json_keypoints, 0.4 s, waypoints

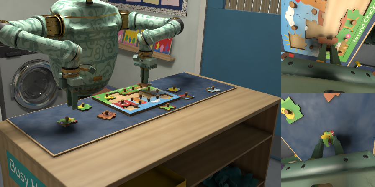R 485 -371 81, 1 0 -100, 99 -11 1, 29. L 437 75 79, 0 0 -100, -100 0 0, 12. Base. Camera 1514 -1016 560, -67 66 -34, 70 72 3
{"right": {"points": [483.8, -371.0, 200.9, 460.5, -368.0, 80.8, 508.8, -373.1, 81.1]}, "left": {"points": [437.2, 74.5, 199.2, 421.3, 75.0, 79.2, 452.8, 75.0, 79.2]}, "base": [0.0, 0.0, 0.000]}

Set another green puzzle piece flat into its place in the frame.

{"right": {"points": [480.8, -397.4, 180.2, 456.6, -395.4, 60.2, 504.9, -400.1, 60.1]}, "left": {"points": [436.0, 54.6, 172.7, 426.3, 56.6, 52.7, 446.1, 53.6, 52.7]}, "base": [0.0, -0.1, 0.000]}
